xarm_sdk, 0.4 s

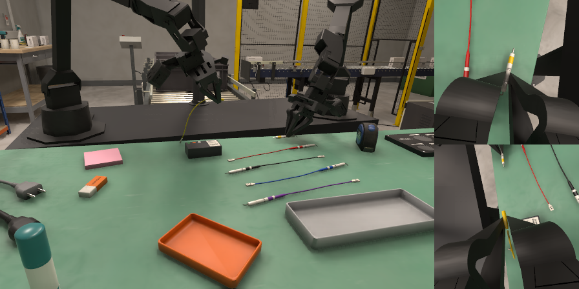R 336 -89 128, -22 46 -86, 97 0 -25, 4. L 328 129 21, 1 -44 -90, -99 10 -6, 5. Camera 968 -283 275, -89 28 -37, 29 96 2
right.set_servo_cartesian([336.1, -88.7, 128.4, -163.8, -26.7, 82.7])
right.set_gripper_position(56)
left.set_servo_cartesian([327.5, 129.1, 21.3, -176.1, -26.1, -97.3])
left.set_gripper_position(70)

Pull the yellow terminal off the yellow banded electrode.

right.set_servo_cartesian([345.6, -181.2, 151.9, -153.1, -30.5, 78.6])
right.set_gripper_position(0)
left.set_servo_cartesian([327.2, 128.5, 13.7, -175.9, -26.4, -96.9])
left.set_gripper_position(223)
